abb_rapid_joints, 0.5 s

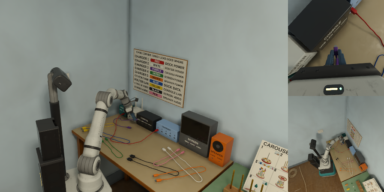R joints -47 32 79 -28 65 86, 561 393 89, 38 -21 -90, -48 -88 0, 13. Torso joints 282. Base. Camera -265 -1194 970, 46 81 -36, 87 -49 3
MoveAbsJ [-46.6,32.5,78.8,-27.7,64.6,86.1], vmax, fine, tool0;
g_MoveTo 12.8;
Set_torso [281.9];
Set_base [0.0,0.0,0.0];

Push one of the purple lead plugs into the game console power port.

MoveAbsJ [-38.6,22.7,98.4,-21.2,38.2,45.2], vmax, fine, tool0;
g_MoveTo 6.8;
